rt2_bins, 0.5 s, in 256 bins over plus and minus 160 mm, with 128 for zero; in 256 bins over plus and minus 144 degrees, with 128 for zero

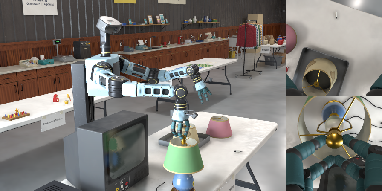R 527 -478 306, 0 0 -100, -48 -88 0, 20, tips 18 -18 130, 19 19 131, -19 6 127, -19 -5 126. L 694 129 342, 45 -8 -89, -17 -99 0, 112, tips 19 94 113, 19 -94 113, -19 -94 113, -19 93 114. Base. Camera 554 -2039 857, -13 97 -22, 99 13 -2

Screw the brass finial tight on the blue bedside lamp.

0 143 132 128 128 128 71 243 128 128 128 128 128 128 128 128 128 128 128 128 128 128 128 128 128 128 0 128 128 128 128 128 128 128 128 128 128 128 128 128 128 128
